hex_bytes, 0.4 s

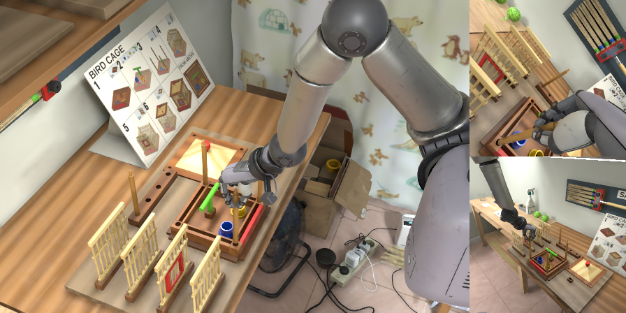R 3 832 783, -1 100 2, -92 -1 40, 3, tips 13 30 104, 19 43 104, 5 48 105, -8 32 52. Base. Camera 1019, 0 67 74, 100 0 0

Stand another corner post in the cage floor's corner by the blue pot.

8107F685F7E17F1800FFF800800800800800800800800800800800800800800800
